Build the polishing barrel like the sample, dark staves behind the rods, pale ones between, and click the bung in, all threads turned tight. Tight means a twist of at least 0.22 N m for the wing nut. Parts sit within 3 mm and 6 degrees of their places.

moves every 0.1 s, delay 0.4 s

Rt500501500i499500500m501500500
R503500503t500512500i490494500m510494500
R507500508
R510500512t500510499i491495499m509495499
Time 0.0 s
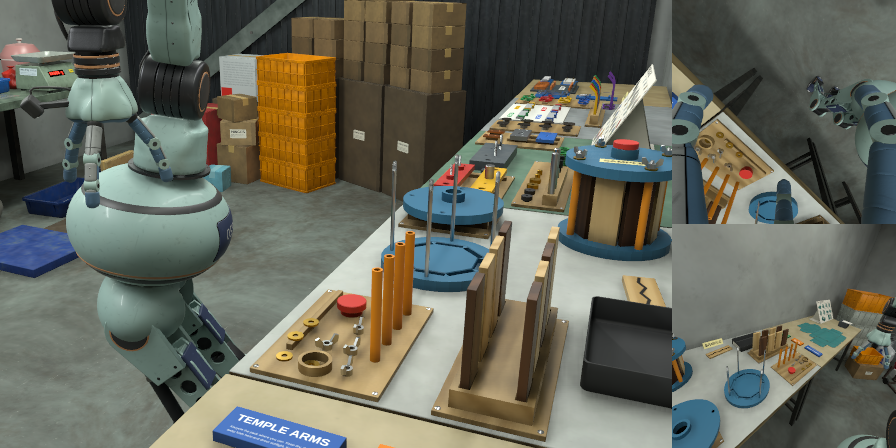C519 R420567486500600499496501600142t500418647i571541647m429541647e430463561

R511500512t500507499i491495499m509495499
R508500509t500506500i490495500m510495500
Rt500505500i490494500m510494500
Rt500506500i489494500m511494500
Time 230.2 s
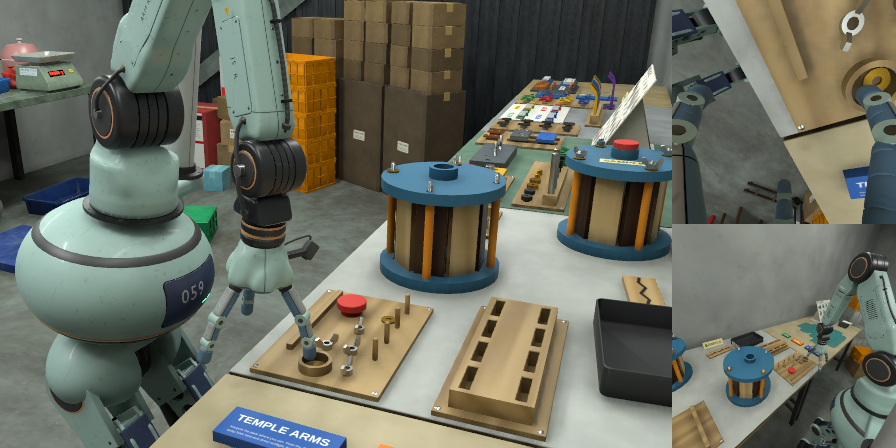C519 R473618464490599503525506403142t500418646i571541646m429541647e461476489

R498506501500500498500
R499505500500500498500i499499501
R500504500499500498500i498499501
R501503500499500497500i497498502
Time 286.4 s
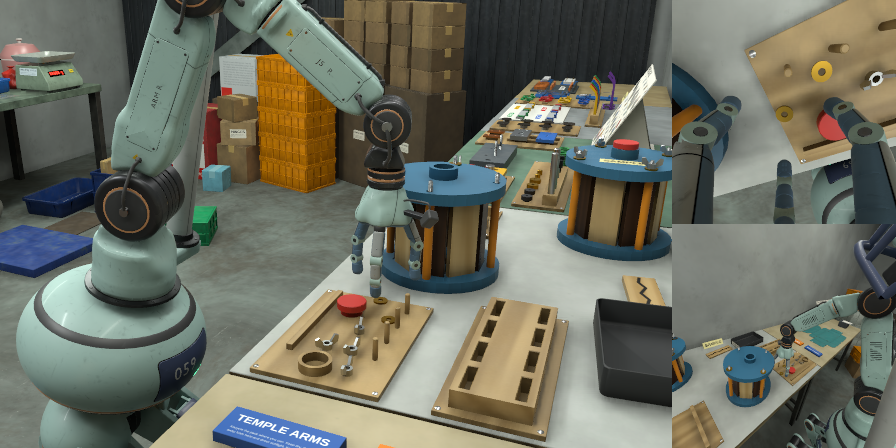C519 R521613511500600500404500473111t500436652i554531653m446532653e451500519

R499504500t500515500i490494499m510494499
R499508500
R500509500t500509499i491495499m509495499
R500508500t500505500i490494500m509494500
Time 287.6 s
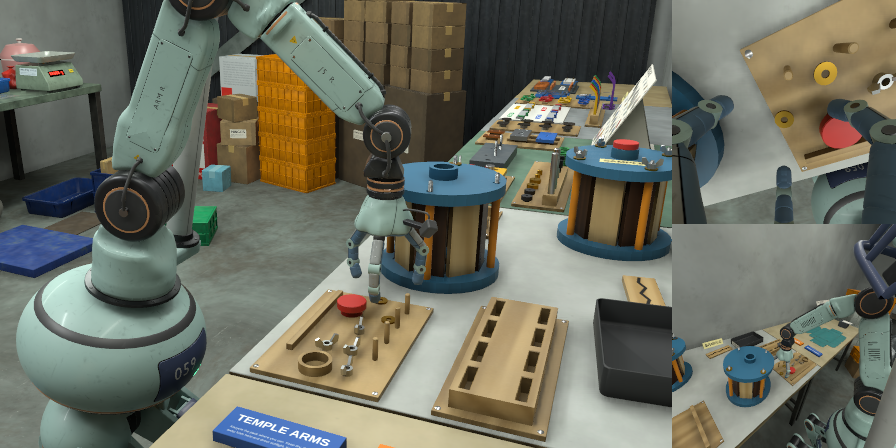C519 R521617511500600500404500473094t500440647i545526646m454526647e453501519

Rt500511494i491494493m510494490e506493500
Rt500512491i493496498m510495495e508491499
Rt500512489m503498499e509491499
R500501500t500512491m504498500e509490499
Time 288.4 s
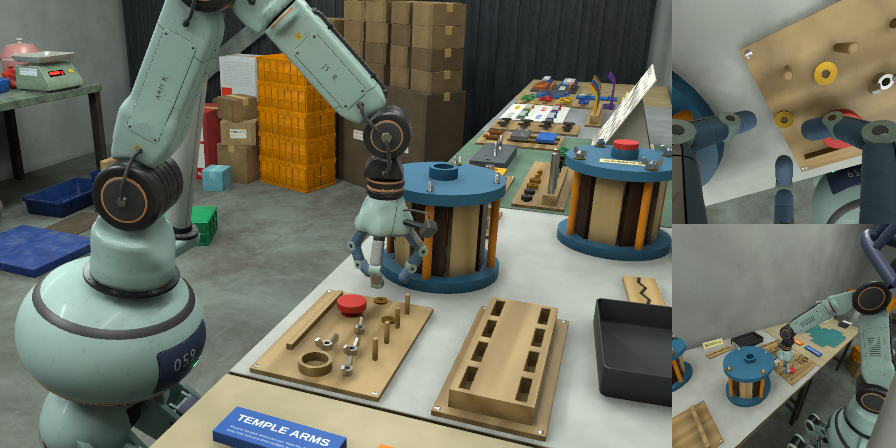C519 R521617511500600500404500473042t500466636i522513633m477513633e457496519

Ri501500500m500500501e513487498
Rt500503499i504502502m497502502e513488498
Re513489498
R499500500e513489498
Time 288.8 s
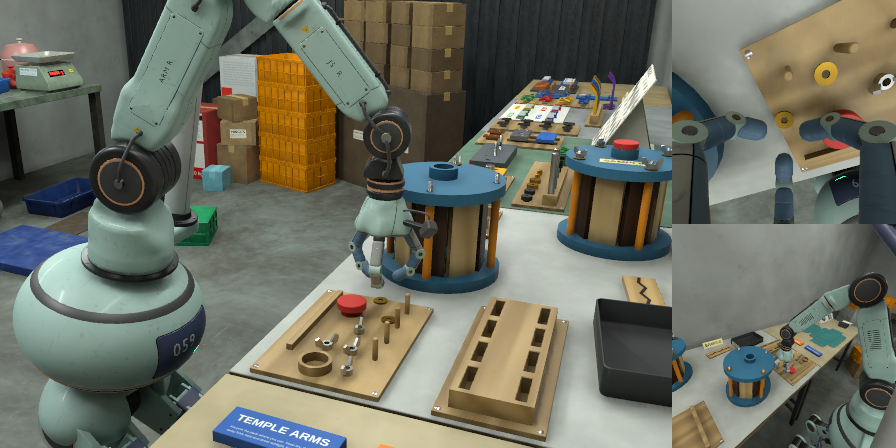C519 R521617511500600500404500473034t500473633i521512632m479512632e461492518

Re514488498
Re515488498
Re516488498
Re515489498
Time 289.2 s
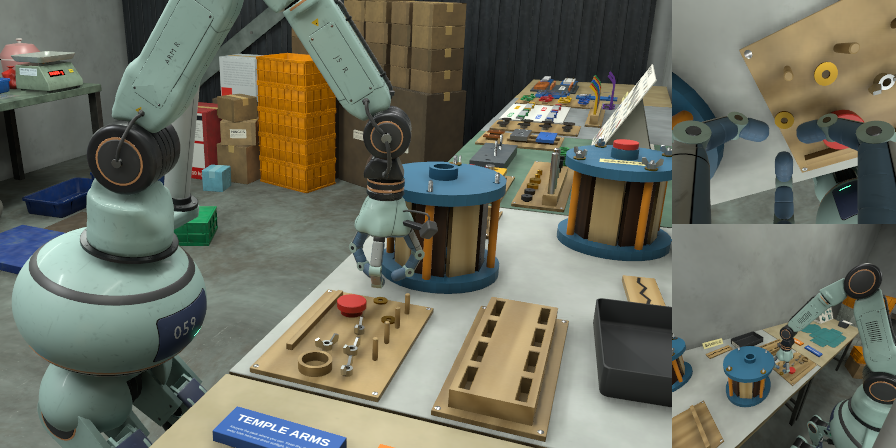C519 R521617511500600500404500473031t500476633i520511632m480512632e468486517

R500499500e513491498
Re510493499
Re508494499
hold
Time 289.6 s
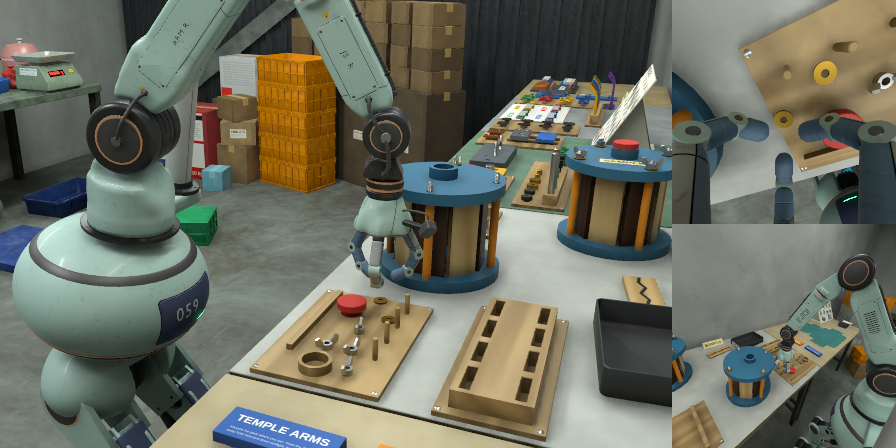C519 R521617511500600500404500473032t500476633i521512632m479512632e475481516

R501499500e503497500
hold
hold
hold
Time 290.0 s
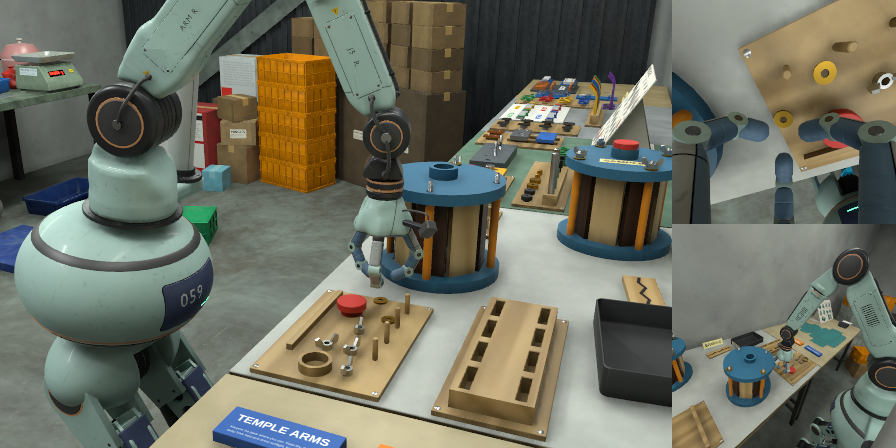C519 R521617511500600500404500473032t500476633i521512632m479512632e478479516

hold
R499505500
R499512500
R499518500
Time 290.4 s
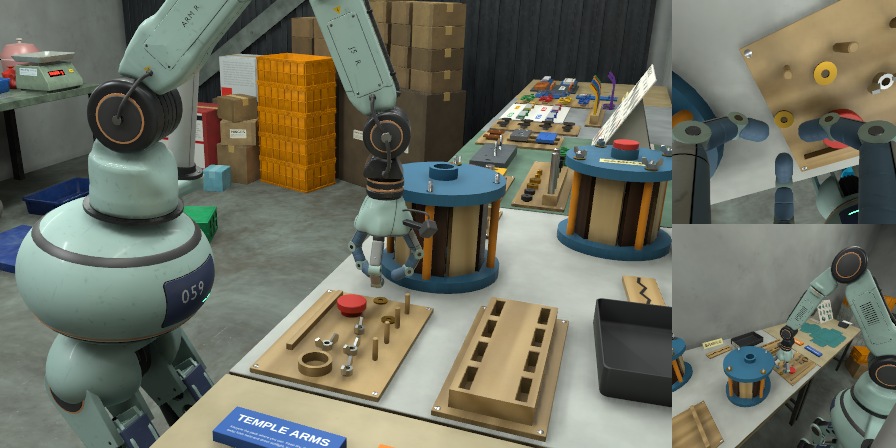C519 R521617511500600500404500473032t500476633i521512632m479512632e479479516

R499520500
R500516500
R500511500
R500505500
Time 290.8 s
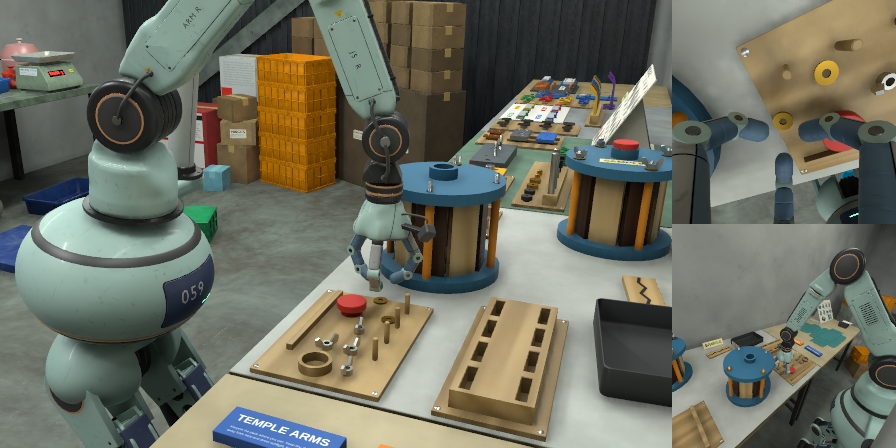C519 R520620511500600500404500473032t500476633i521512632m479512632e480480516

hold
hold
R500501500
Rt500505500i496498500m504498500
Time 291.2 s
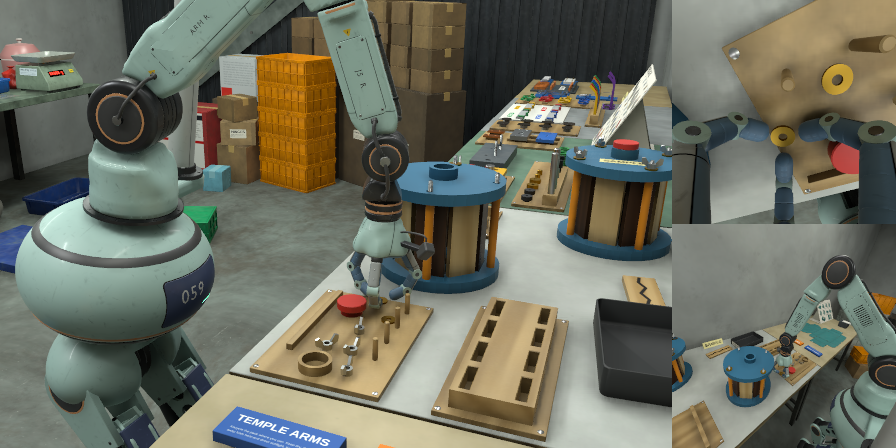C519 R520627511500600500404500473032t500476633i521512632m479512632e485485515

hold
Rt500505500
Ri496498500m504498500
Rt500503501i496498501m504498501
Rm504498501
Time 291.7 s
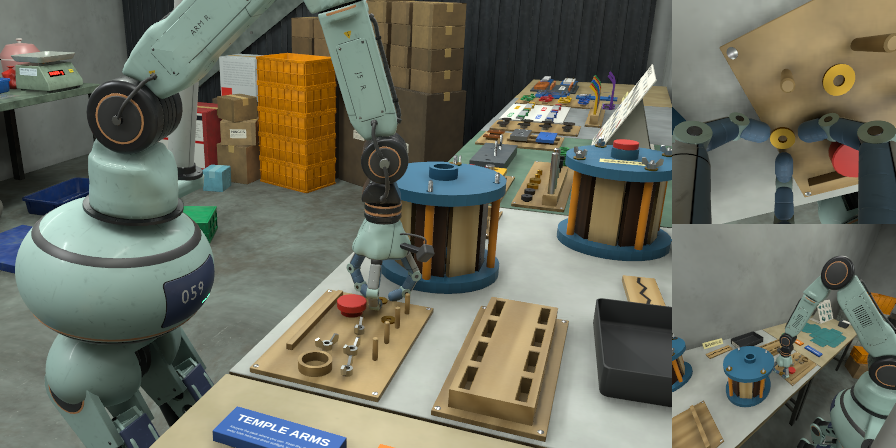C519 R520627511500600500404500473028t500478632i519511632m481511632e485485515

Rt500503500i496498500m504497500
Rt500500499i498499498m502499498
Rt500502497i496497496m504497496
Rt500502498
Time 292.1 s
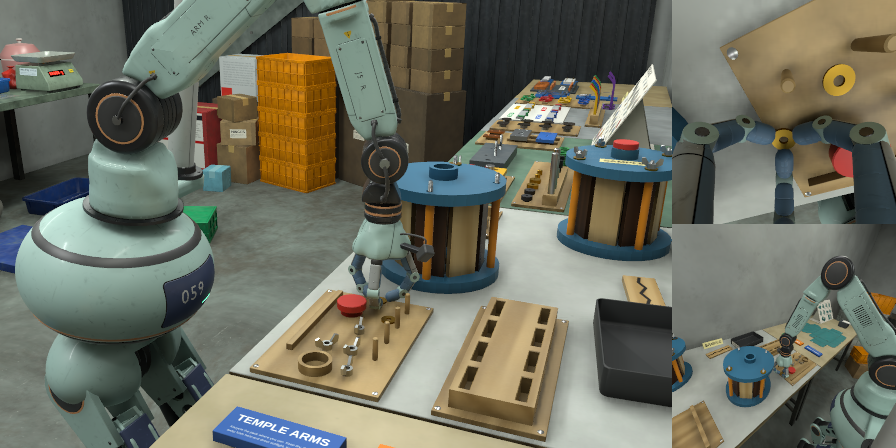C519 R520627511500600500404500473019t500483633i515509633m485509633e485485515

Ri496498498m504498498
hold
Rt500504498i495498497m505497497
Ri494497497m506496497
hold
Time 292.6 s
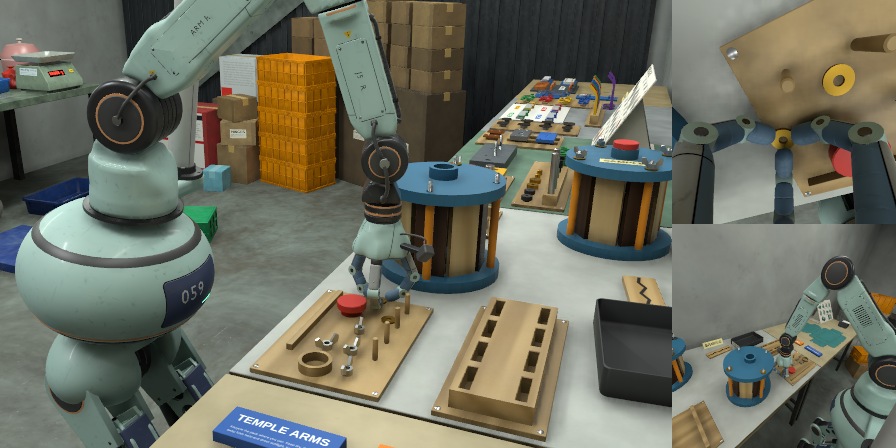C519 R520627511500600500404500473018t500482632i514508632m486508632e485485515

hold
R500499500
R500497500
R500494500
R500492500
R500493500
R500495500
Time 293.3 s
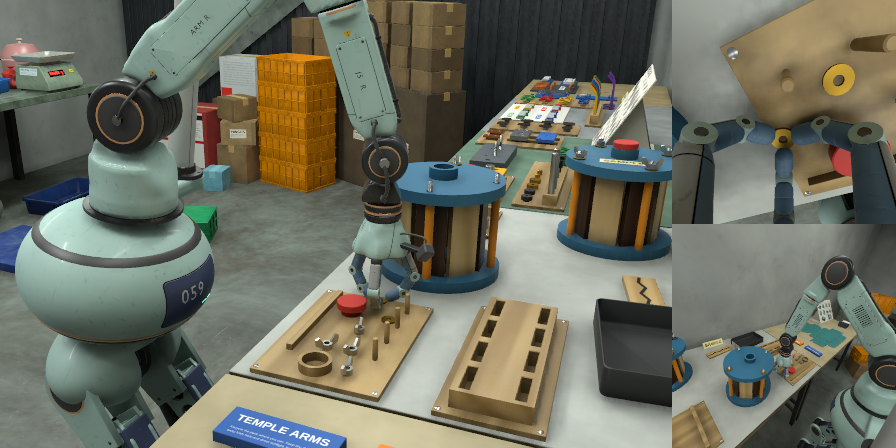C519 R520627511500600500404500473018t500482632i514508632m486508632e485484515

R500497500
hold
hold
R500496500
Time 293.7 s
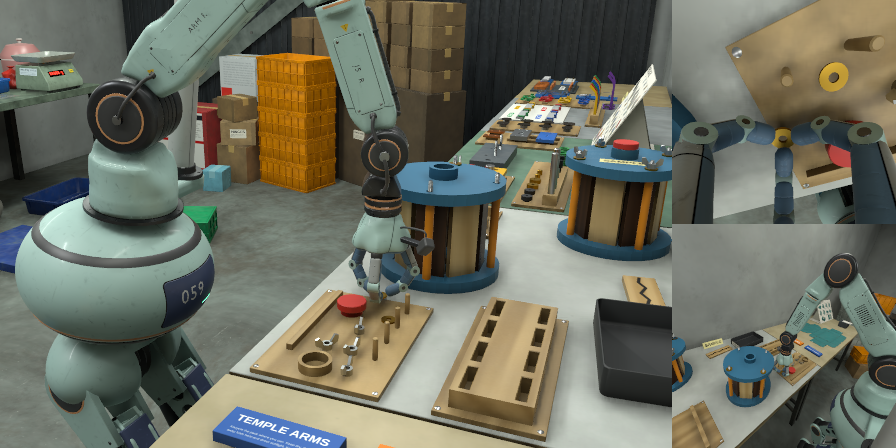C519 R520624511500600500404500473018t500482632i514508632m486508632e483482515

R500491500
R500484500
R501477500
R502465501
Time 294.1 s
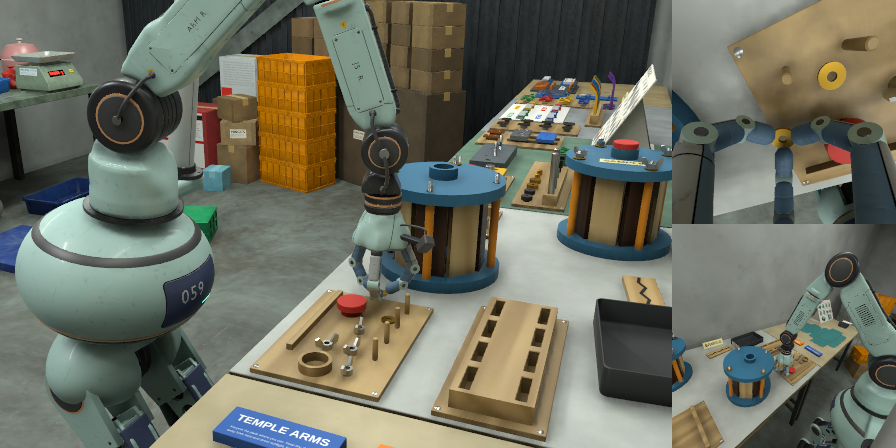C519 R520623511500600500404500473018t500482632i514508632m486508632e483482515

R503454502500499500500
R508446505500498500500
R515443508500496500500
R523446513500494501500
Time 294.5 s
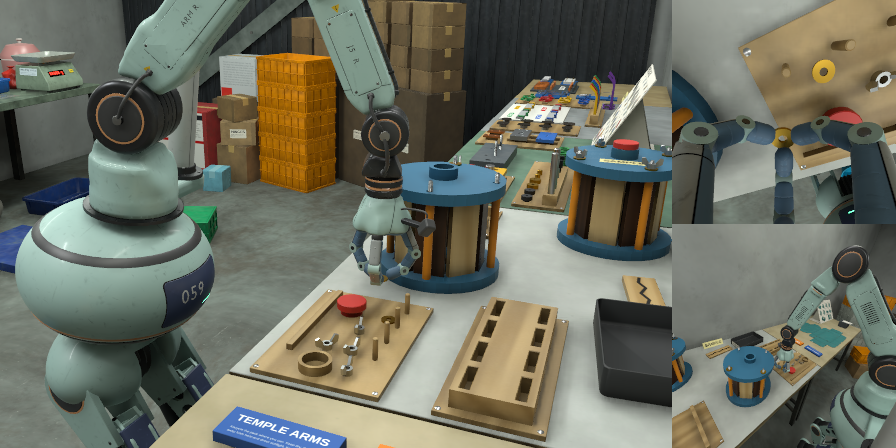C519 R521612511500600500404500473018t500482632i514508632m486508632e475476516

R531450518500493501500
R539458523500491500500
R544466526501490500500
R548474529501489501500t500505497i494496496m506496495
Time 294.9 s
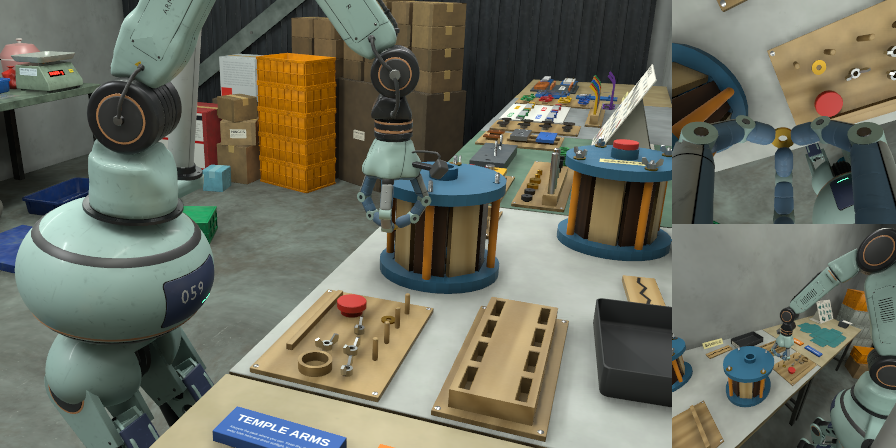C519 R526588515500600500406500467018t500482632i514508632m486508632e462467520

R550479530500488500500
R550482531500488500500
R549483530500488500500
R543487526501490499500
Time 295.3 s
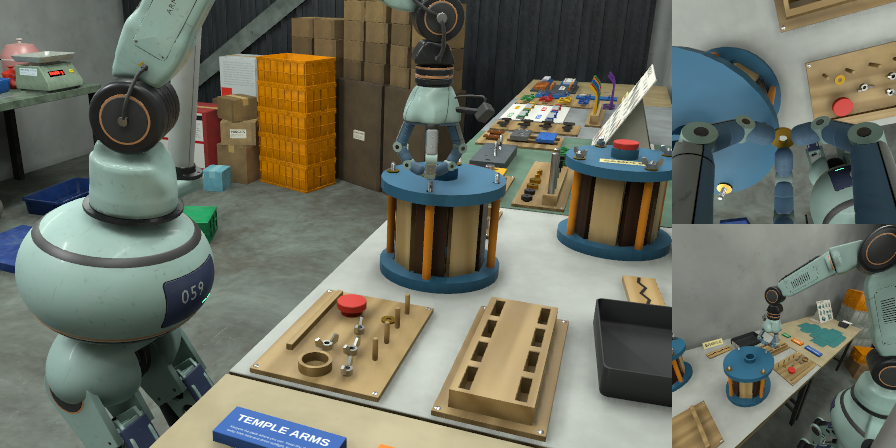C519 R545572526500600500411500454018t500482632i514508632m486508632e468470524

R535491521501492499500
R524502514500494499500
R514514508500497499500
R506517504
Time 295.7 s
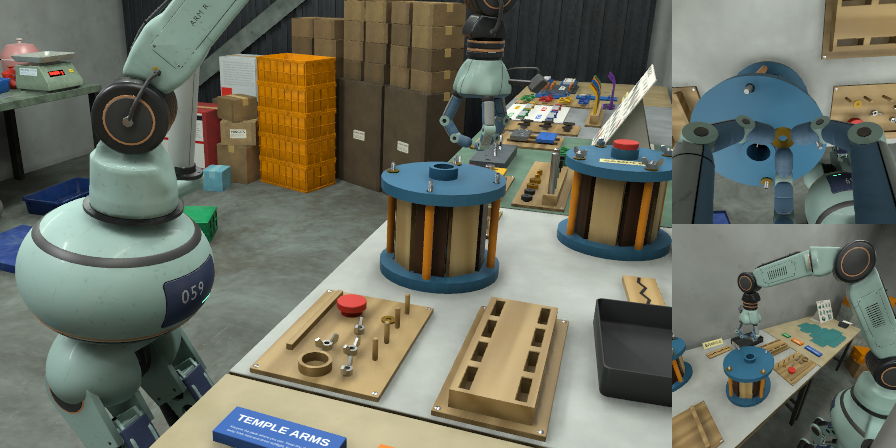C519 R563565537499600500420499441018t500482632i514508632m486508632e479478528

R502515501500499500500
R500508500
hold
hold
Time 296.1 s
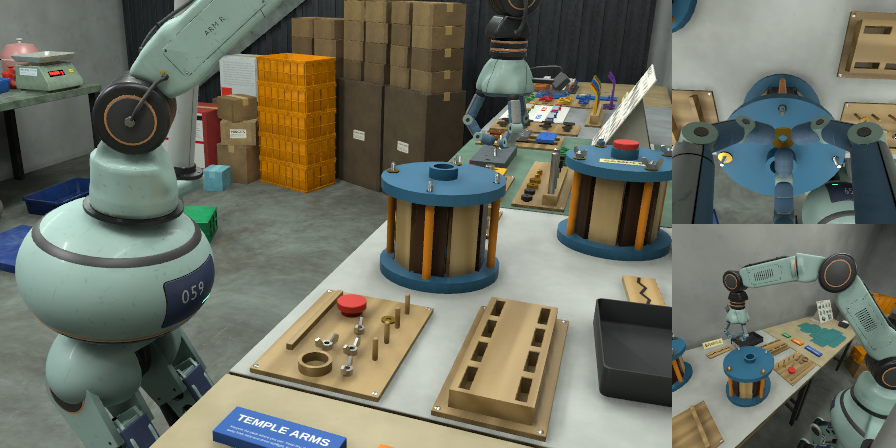C519 R572568543500600500424500435018t500482632i514508632m486508632e488486531

R499507499
R500514498
R500517499
R500515500
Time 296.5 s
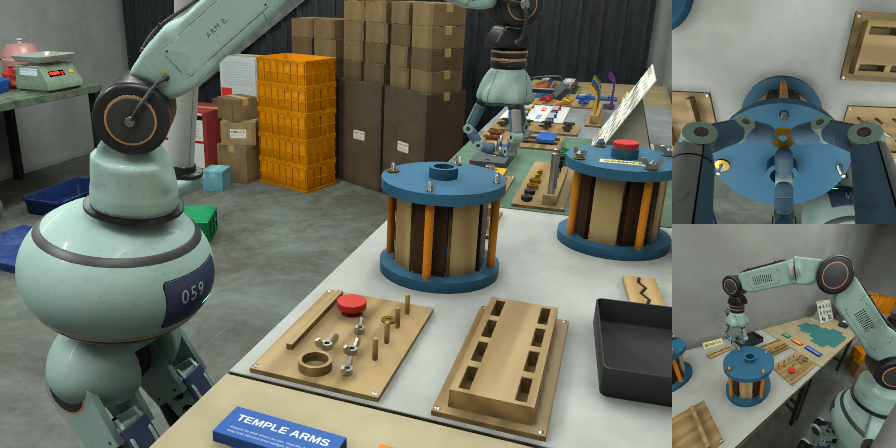C519 R572571543500600500425500434018t500482632i514508632m486508632e489487532

R500512500
R500510500
R500508500
R500508500
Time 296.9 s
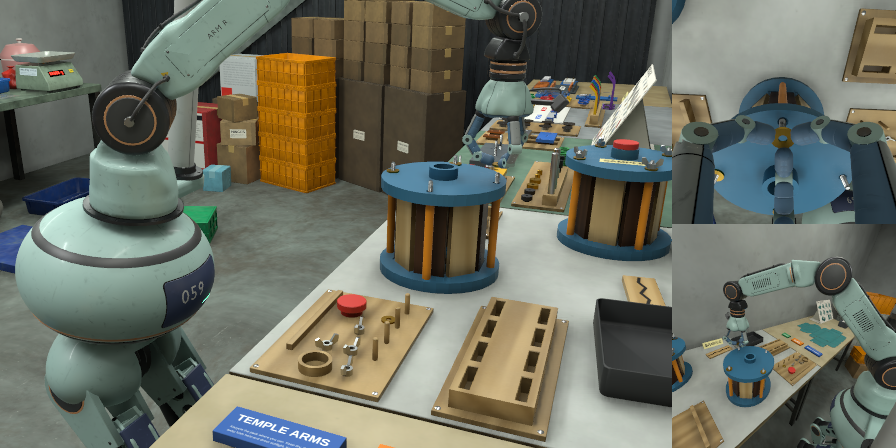C519 R572577543500600500425500434018t500482632i514508632m486508632e490489532

R500508500
R500508500m505495496
R500505500
hold
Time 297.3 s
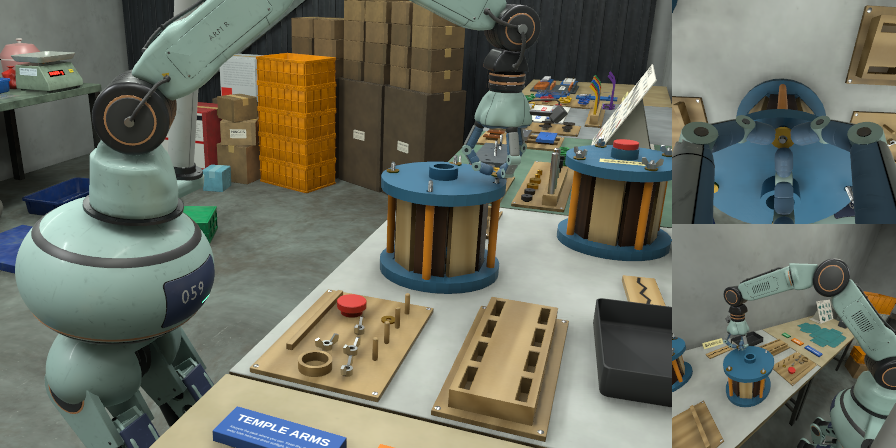C519 R572581543500600500425500434018t500482632i514508632m486508632e491490532

hold
Rt500504498i496497497m504497497
Rt500501499i499499499m501499499
Rt500499500i501501500m499501500
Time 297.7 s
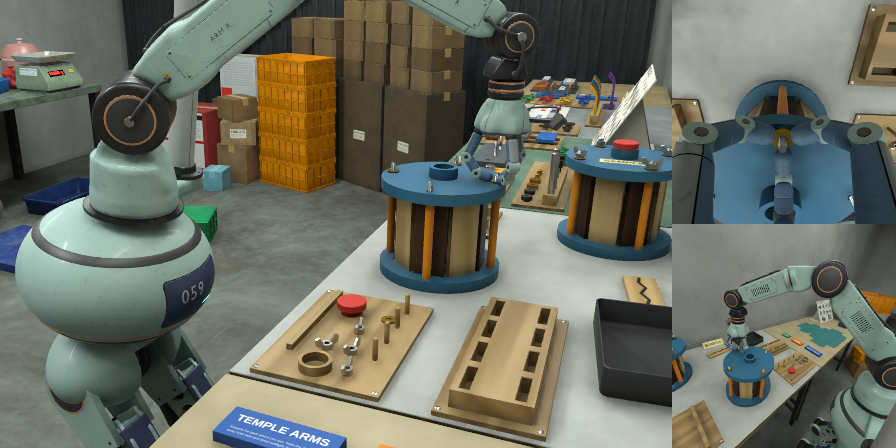C519 R572583543500600500425500434018t500482632i514508632m486508632e492490532

Rt500497500i503502500m497502500
Rt500494500i505503500m495503500
Ri506504500m494503500
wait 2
Rm499501501
hold
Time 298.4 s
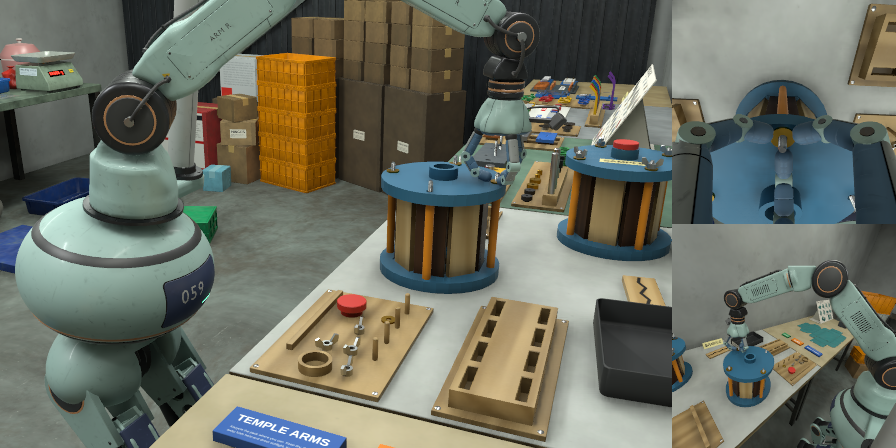C519 R572583543500600500425500434026t500478632i517510632m483510632e492490532

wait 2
R499493499
R498486498500499500500
R493481493500495500500
R486480486501490500500
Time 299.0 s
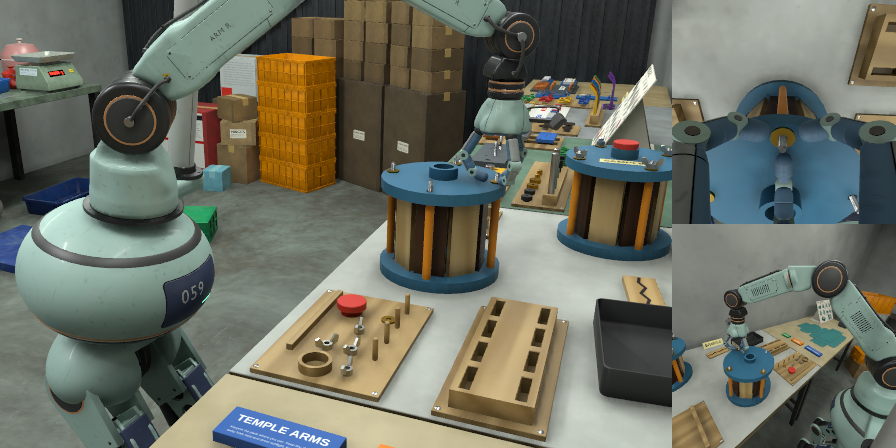C519 R572583543500600500425500434033t500476632i521512632m479512633e492490532

R476487476501483500500
R467497467500476500500
R460503461500472500500
R457504458500469500500
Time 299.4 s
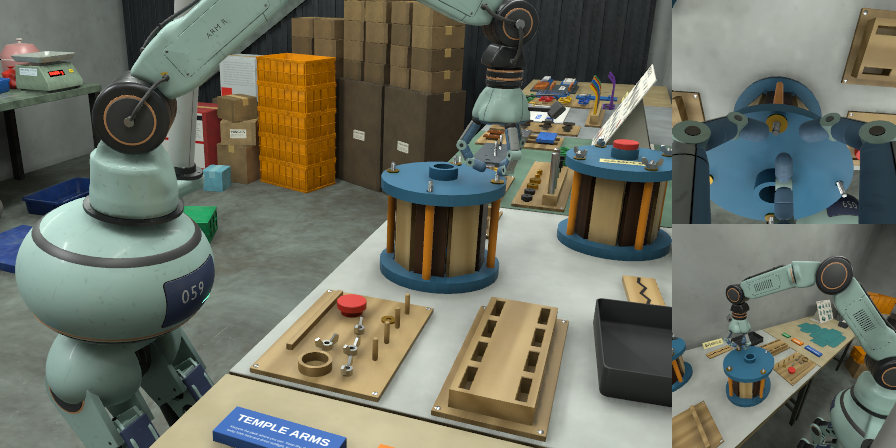C519 R569576540500600500430500429033t500476632i521512632m479512633e487485530

R456504457500468501500
R456505456500468501500
R458509457500469501500
R459515459500469501500
